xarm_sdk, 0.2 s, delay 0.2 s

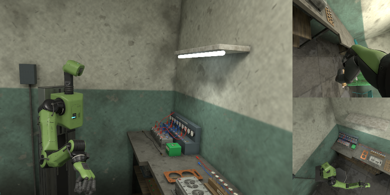R 651 -367 950, 13 -45 -89, 99 3 13, 14, tips 18 26 106, 17 68 108, 7 43 74, -10 40 67. Base. Camera 1257 -846 1513, -53 83 -16, 84 54 5
arm.set_servo_cartesian([650.6, -366.6, 950.0, 171.6, 26.5, 87.8])
arm.set_gripper_position(128)
arm.move_thumb(17.6, 26.0, 106.3)
arm.move_index(17.2, 67.6, 107.5)
arm.move_middle(6.6, 43.3, 74.0)
arm.move_ring(-10.0, 40.3, 66.5)
base.move(0.0, 0.0, 0.0)

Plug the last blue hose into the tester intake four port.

arm.set_servo_cartesian([651.3, -366.8, 949.5, 171.7, 26.6, 87.8])
arm.set_gripper_position(130)
arm.move_thumb(17.5, 26.1, 106.3)
arm.move_index(17.4, 68.0, 107.4)
arm.move_middle(6.6, 43.3, 74.1)
arm.move_ring(-10.0, 40.4, 65.9)
base.move(48.2, 0.0, 0.0)
